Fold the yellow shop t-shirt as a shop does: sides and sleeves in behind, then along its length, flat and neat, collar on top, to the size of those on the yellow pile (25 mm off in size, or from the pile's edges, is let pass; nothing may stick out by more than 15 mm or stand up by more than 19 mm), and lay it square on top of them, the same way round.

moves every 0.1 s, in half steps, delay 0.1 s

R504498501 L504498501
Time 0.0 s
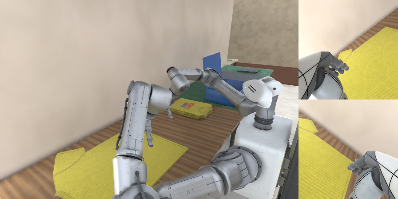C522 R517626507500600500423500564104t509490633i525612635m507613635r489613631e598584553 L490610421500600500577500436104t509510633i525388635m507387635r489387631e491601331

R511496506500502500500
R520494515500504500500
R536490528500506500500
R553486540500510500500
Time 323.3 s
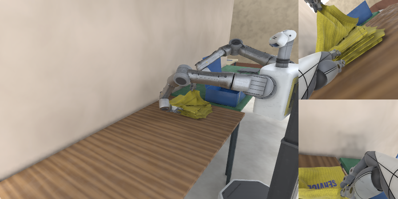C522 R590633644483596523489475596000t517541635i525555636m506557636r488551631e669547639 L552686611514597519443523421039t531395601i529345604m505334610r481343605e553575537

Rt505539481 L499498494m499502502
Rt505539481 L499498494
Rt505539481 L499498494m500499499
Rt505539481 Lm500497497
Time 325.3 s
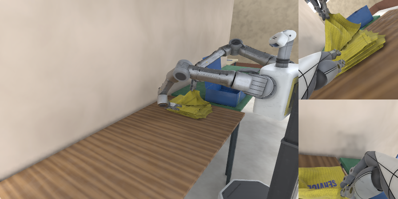C522 R590633644483596523489475596000t517541635i525555636m506557636r488551631e669547639 L548676607513597518443523421039t531395601i529345604m504335610r481343605e552566533

Rt505539481
Rt505539481
Rt505539481 L500496500
Rt505539481 L495492503
Rt505539481 L489488506
Rt505539481 L480484511
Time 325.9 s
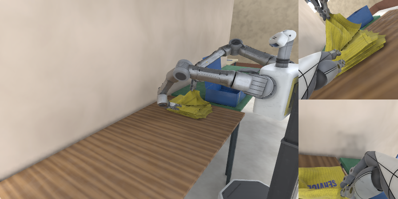C522 R590633644483596523489475596000t517541635i525555636m506557636r488551631e669547639 L548676607513597518443523421039t531395601i529345604m504335610r481343605e552566533

Rt505539481 L474482514
Rt505539481 L469480516
Rt505539481 L467478517
Rt505539481 L467476517
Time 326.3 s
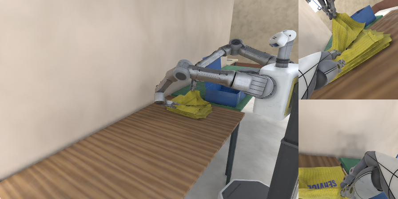C522 R590633644483596523489475596000t517541635i525555636m506557636r488551631e669547639 L542672610514597518443523421039t531395601i529345604m504335610r481343605e552567535

Rt505539481 L467478517
Rt505539481 L469478516
Rt505539481 L472480514
Rt505539481 L480486509
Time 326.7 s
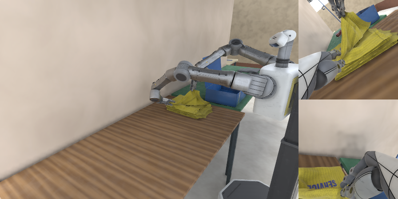C522 R590633644483596523489475596000t517541635i525555636m506557636r488551631e669547639 L535669613514597518443523421039t531395601i529345604m504335610r481343605e554569538

Rt505539481 L489490506
Rt505539481
Rt505539481
Rt505539481 L502496498
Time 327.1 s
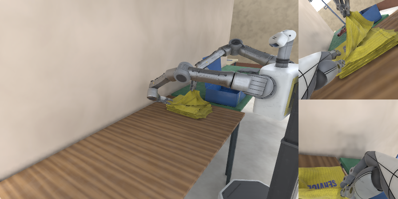C522 R590633644483596523489475596000t517541635i525555636m506557636r488551631e669547639 L530666615514597518443523421039t531395601i529345604m504335610r481343605e554571540

Rt505539481
Rt505539481
Rt505539481 Le508510517
Rt505539481
Rt505539481 L504496503e511512524
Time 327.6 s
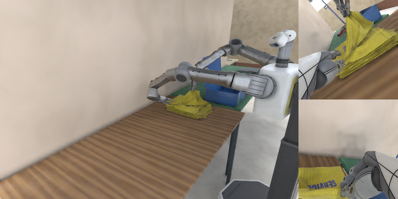C522 R590633644483596523489475596000t517541635i525555636m506557636r488551631e669547639 L530666615514597518443523421039t531395601i529345604m504335610r481343605e555571540

Rt505539481 L497496506
Rt505539481 L490492511
Rt505539481 L481490517
Rt505539481 L472488524
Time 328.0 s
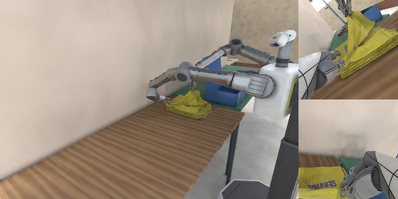C522 R590633644483596523489475596000t517541635i525555636m506557636r488551631e669547639 L529665617514597518443523421039t531395601i529345604m504335610r481343605e556572543

Rt505539481 L470486528
Rt505539481 L474486528
Rt505539481 L484486526502502502500
Rt505539481 L495490509502500502500e548610546
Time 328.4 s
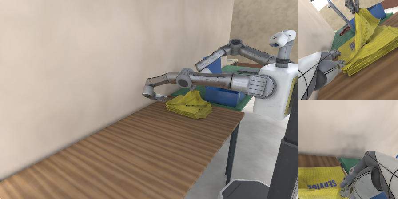C522 R590633644483596523489475596000t517541635i525555636m506557636r488551631e669547639 L521663623514597518443523421039t531395601i529345604m504335610r481343605e560585550

Rt505539481 L503496494e532570527
Rt505539481
Rt505539481
Rt505539481
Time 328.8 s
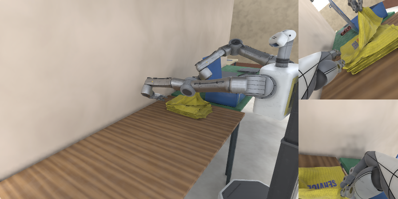C522 R590633644483596523489475596000t517541635i525555636m506557636r488551631e669547639 L519663624513597519443523421039t531395601i529345604m504335610r481343606e567600556

Rt505539481
Rt505539481
Rt505539481 L518490505500502502500e485470494
Rt505539481 L520488499498502502500e472428484
Rt505539481 L520490475493498503500e470392481
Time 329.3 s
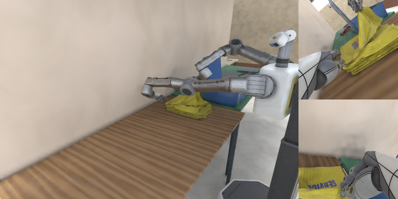C522 R590633644483596523489475596000t517541635i525555636m506557636r488551631e669547639 L520662625513597519442523422039t531395601i529345604m504335610r481343606e566597556

Rt505539481e498508502 L527486466491498505500e479388481
Rt505539481 L533482469491498507500
Rt505539481 L540486474491500507500
Rt505539481 L540488478489500506500
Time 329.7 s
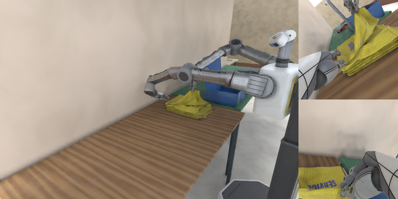C522 R590633644483596523490475596000t517541635i525555636m506557636r488551631e669547639 L524660620509599513442516420039t531395601i529345604m504335610r481343606e561572551

Rt505539481 L539490480489500506500
Rt505539481 L537492479489502506500
Rt505539481 L535494481489502506500
Rt505539481 L535494483489500506500
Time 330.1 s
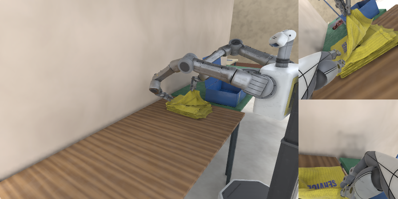C522 R590633644483596523489475596000t517541635i525555636m506557636r488551631e669547639 L532659615504600506441507419039t531395601i529345604m504335610r481343606e562558549

Rt505539481 L535496485491500509500
Rt505539481 L532496487491500507500
Rt505539481 L532496487491500505500
Rt505539481 L534500487493500503500
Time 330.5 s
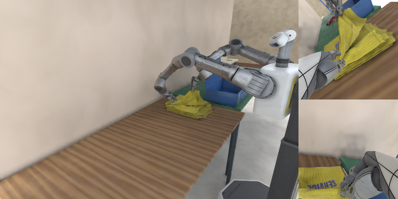C522 R590633644483596523489475596000t517541635i525555636m506557636r488551631e669547639 L537658612499600500441499419039t531395601i529345604m504335610r481343606e564549548

Rt505539481 L536504491
Rt505539481 L537510493
Rt505539481 L539512496
Rt505539481 L540516500
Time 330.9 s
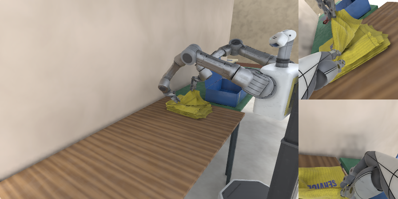C522 R590633644483596523489475596000t517541635i525555636m506557636r488551631e669547639 L544659610497600496441495419039t531395601i529345604m504335610r481343606e566545548

Rt505539481 L540518504
Rt505539481 L537518508
Rt505539481 L533518511
Rt505539481 L530516517
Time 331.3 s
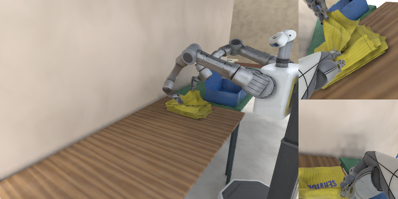C522 R590633644483596523489475596000t517541635i525555636m506557636r488551631e669547639 L553664611497600496441495419039t531395601i529345604m504335610r481343606e567545550

Rt505539481 L529514521
Rt505539481 L529514523
Rt505539481 L529514525
Rt505539481 L523516522
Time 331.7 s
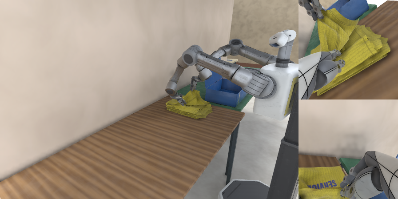C522 R590633644483596523489475596000t517541635i525555636m506557636r488551631e669547639 L559668615498600496441495419039t531395601i529345604m504335610r481343606e569548554

Rt505539481 L519520519
Rt505539481 L516526515
Rt505539481 L513528510
Rt505539481 L509526505
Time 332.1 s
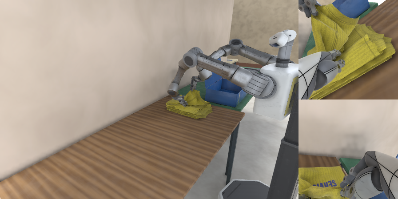C522 R590633644483596523489475596000t517541635i525555636m506557636r488551631e669547639 L563673619498600496441495419039t531395601i529345604m504335610r481343606e571552558

Rt505539481 L504518503
Rt505539481 L502510500
Rt505539481
Rt505539481 L502500498500500502500
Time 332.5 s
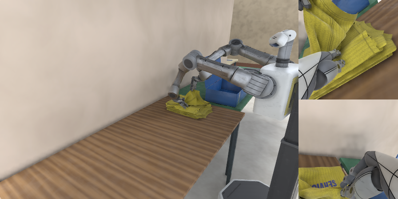C522 R590633644483596523489475596000t517541635i525555636m506557636r488551631e669547639 L563677620498600496441495419039t531395601i529345604m504334610r481343606e571556559

Rt505539481 Lm501501501
Rt505539481
Rt505539481
Rt505539481
Rt505539481
Rt505539481
Rt505539481
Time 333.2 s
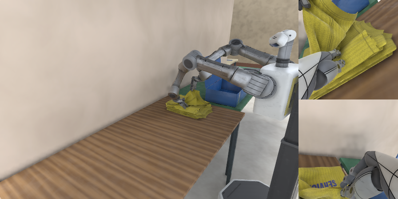C522 R590633644483596523489475596000t517541635i525555636m506557636r488551631e669547639 L563677620497600496441495419040t531395601i529345604m505334609r481343606e570556559

Rt505539481
Rt505539481
Rt505539481 L504498501
Rt505539481 L506498503m500502502
Rt505539481 L508498503
Rt505539481 L507498505
Rt505539481 L507498505
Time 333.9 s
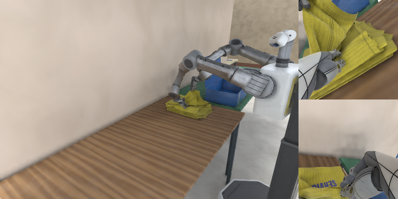C522 R590633644483596523489475596000t517541635i525555636m506557636r488551631e669547639 L564677621497600496441495419039t531395601i529345604m504335611r481343606e571556559

Rt505539481 L507498505
Rt505539481 L507498505
Rt505539481 L507500505m501500500
Rt505539481 L506500503m500499500
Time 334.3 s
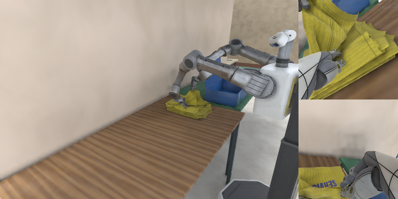C522 R590633644483596523489475596000t517541635i525555636m506557636r488551631e669547639 L565677622497600496441495419039t531395601i529345604m505335611r481343606e572556560

Rt505539481
Rt505539481 Lm500500501
Rt505539481
Rt505539481
Rt505539481 Lm500501500
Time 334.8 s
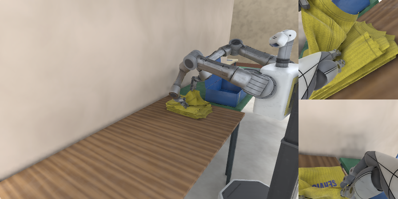C522 R590633644483596523489475596000t517541635i525555636m506557636r488551631e669547639 L565677623497600496441495419039t531395601i529345604m505334611r481343606e572556561

Rt505539481 Lm500500499
Rt505539481 Lm500500499
Rt505539481 Lm500501499
Rt505539481 Lm500501499
Rt505539481 L500500498m500501498
Rt505539481
Rt505539481 Lm500499495
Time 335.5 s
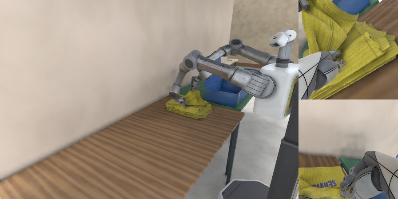C522 R590633644483596523490475596000t517541635i525555636m506557636r488551631e669547639 L565677623497600496441495419039t531395601i529345604m505334611r481343606e572556560

Rt505539481 L502498498
Rt505539481 L502494498m500498498
Rt505539481 L501488496m500498500
Rt505539481 L497482491
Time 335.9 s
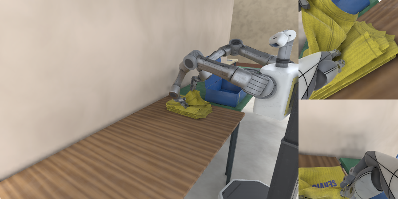C522 R590633644483596523489475596000t517541635i525555636m506557636r488551631e669547639 L565677622497600496441495419040t531395601i529345604m505333606r481343606e572556561

Rt505539481 L496480489m500501503
Rt505539481 L492478489m500502504
Rt505539481 L490478488m500502503
Rt505539481 L488480488
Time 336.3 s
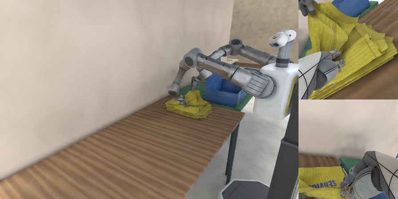C522 R590633644483596523489475596000t517541635i525555636m506557636r488551631e669547639 L563673620497600496441495419040t531395601i529345604m505333609r481343606e572553559

Rt505539481 L486482488m500499499
Rt505539481 L484486487m500497496
Rt505539481 L482490487m500497496
Rt505539481 L478496487m500498497
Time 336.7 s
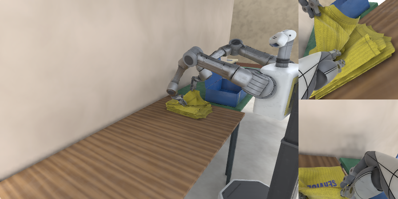C522 R590633644483596523489475596000t517541635i525555636m506557636r488551631e669547639 L560670618497600496441495419039t531395601i529345604m505335611r481343606e570550556

Rt505539481 L478502485m500498498
Rt505539481 L484504485m500498498
Rt505539481 L489506490m500498497
Rt505539481 L495514493m500498498
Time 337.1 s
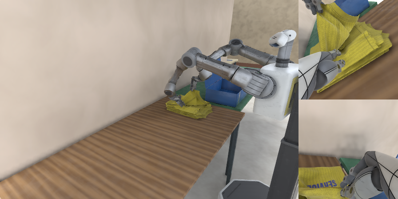C522 R590633644483596523489475596000t517541635i525555636m506557636r488551631e669547639 L555670615497600496441495419040t531395601i529345604m505334610r481343606e568551554

Rt505539481 L499522496
Rt505539481 L500524498m500498497
Rt505539481 L502522498
Rt505539481 L504516499m500502502
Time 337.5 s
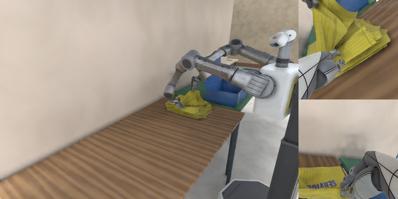C522 R590633644483596523489475596000t517541635i525555636m506557636r488551631e669547639 L554675615497600496441495419040t531395601i529345604m505333608r481343606e567555554

Rt505539481 L504508501
Rt505539481 L504502503
Rt505539481 L506500503
Rt505539481 L509500505m499502503
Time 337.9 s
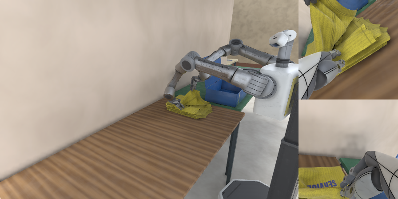C522 R590633644483596523489475596000t517541635i525555636m506557636r488551631e669547639 L554677615497600496441495419040t531395601i529345604m505333609r481343606e566557554

Rt505539481 L509500505
Rt505539481 L509500505m500503503
Rt505539481 L509500507m500502502
Rt505539481 L511500508m500502502
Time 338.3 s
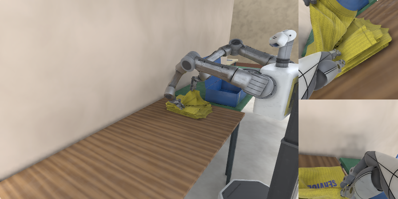C522 R590633644483596523489475596000t517541635i525555636m506557636r488551631e669547639 L555677616497600497441496419039t531395601i529345604m505334610r481343606e567557555

Rt505539481 L511502508
Rt505539481 L509500505
Rt505539481 L507500505
Rt505539481
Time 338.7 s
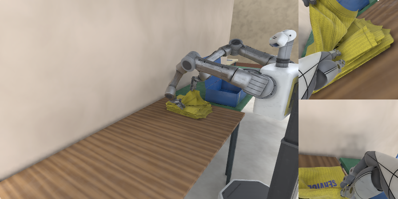C522 R590633644483596523489475596000t517541635i525555636m506557636r488551631e669547639 L557677618498600497441496419039t531395601i529345604m504334610r481343606e567557556

Rt505539481
Rt505539481
Rt505539481 Lm501502501
Rt505539481
Rt505539481 L502494498
Rt505539481 L501486496m501502502
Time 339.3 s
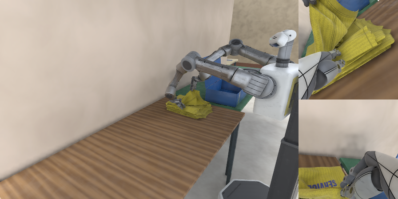C522 R590633644483596523489475596000t517541635i525555636m506557636r488551631e669547639 L557677618498600497441496419039t531395601i529345604m504335609r481343606e568558556

Rt505539481 L497476491
Rt505539481 L492468485m500501502
Rt505539481 L487464480m500499500
Rt505539481 L481466477m499498499
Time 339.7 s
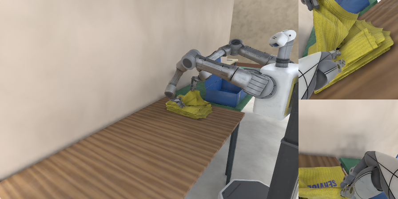C522 R590633644483596523490475596000t517541635i525555636m506557636r488551631e669547639 L556673616497600496441495419038t531395601i529345604m505336611r481343606e568553555

Rt505539481 L475468476
Rt505539481 L469472477
Rt505539481 L464474481
Rt505539481 L464476486500500500500
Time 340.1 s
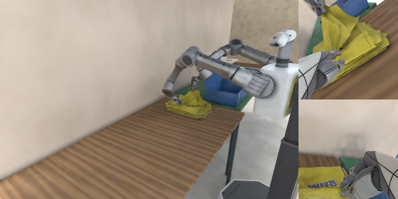C522 R590633644483596523489475596000t517541635i525555636m506557636r488551631e669547639 L550667612497600496441495419039t531395601i529345604m504334610r481343606e566549550

Rt505539481 L469484491502500498500
Rt505539481 L472492496505500497500
Rt505539481 L476498500509500493500
Rt505539481 L475500502511500492500
